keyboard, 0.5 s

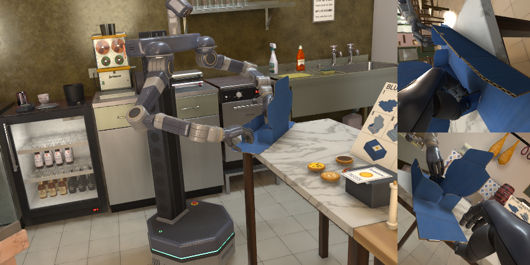R 145 476 1407, 50 82 28, 72 -58 40, 34, tips 15 24 124, 21 72 125, 4 75 125, -12 73 121, -28 75 109. L 360 471 1721, 59 73 -35, 62 -13 77, 0, tips 15 -41 124, 22 -54 126, 5 -51 123, -12 -48 121, -27 -50 109. Base. Camera 1335, -2 28 96, 100 8 0

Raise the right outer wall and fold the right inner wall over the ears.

R> d14 f32 w27 i4 l7 z3 thumb 0 -7 1 index 0 2 1 middle 0 -2 1
